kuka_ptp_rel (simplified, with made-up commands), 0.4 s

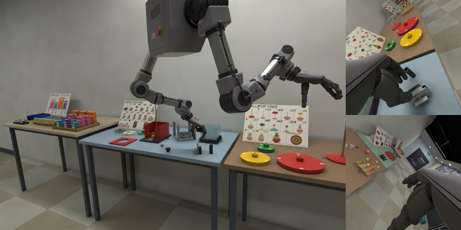R joints 5 12 122 146 92 -150, 480 -353 393, 5 -38 -92, 70 -64 30, 96, tips 15 -12 123, 26 105 124, 5 106 125, -16 106 122, -40 102 103. L joints -32 4 105 27 -42 -40, 249 242 112, 0 1 -100, -88 47 0, 29, tips 15 -25 125, 22 -69 125, 5 -69 125, -11 -40 66, -27 -38 60. Torso joints 734. Base. Camera -394 -886 524, 38 91 -20, 92 -39 -4

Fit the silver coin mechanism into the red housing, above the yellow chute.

R: PTP_REL {A1 -0.03, A2 -0.20, A3 0.01, A4 -0.14, A5 -0.05, A6 -0.06}
L: PTP_REL {A1 0.36, A2 0.59, A3 -1.69, A4 1.10, A5 1.23, A6 -0.76}
L: GRIP(29.4)
